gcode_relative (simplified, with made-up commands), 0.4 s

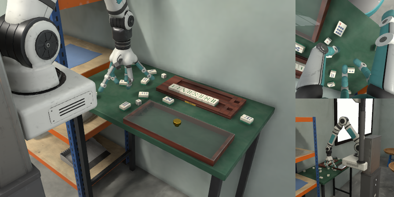R 458 114 78, 0 -1 -100, 32 95 0, 51, tips 0 -33 147, 112 -36 129, 20 28 147, -19 27 146, -108 -35 133. Base. Camera -209 -632 612, 63 58 -52, 68 -73 1

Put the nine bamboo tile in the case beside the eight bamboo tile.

G91 G1 X-60.3 Y89.8 Z-16.1 A-0.1 B0.0 C26.2 S51.0
M100 (little) -0.5 0.0 -0.4
